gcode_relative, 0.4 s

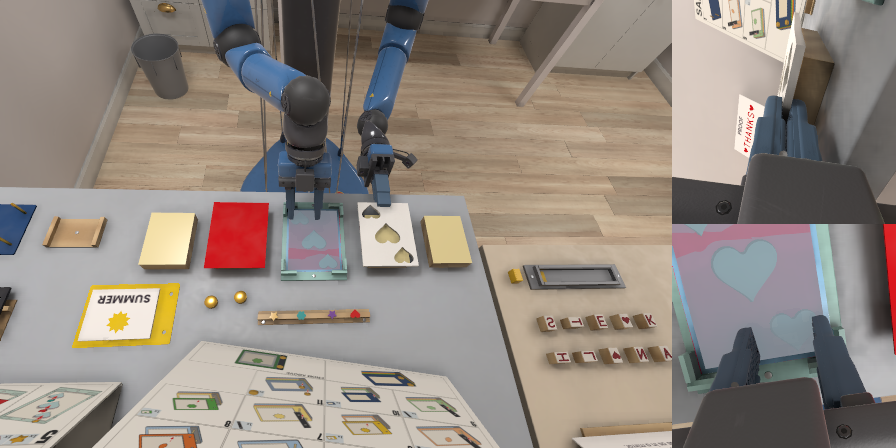R 527 -16 883, 37 0 -93, 0 -100 0, 42. L 508 148 890, 100 0 1, 1 -1 -100, 5. Base. Camera 869 -24 1459, -47 11 -87, 4 99 10

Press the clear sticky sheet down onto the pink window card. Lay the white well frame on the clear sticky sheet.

T1 G91 G1 X0.6 Y-0.8 Z-6.1
T2 G91 G1 X0.0 Y0.0 Z0.0 A0.0 B0.0 C0.0 S0.0
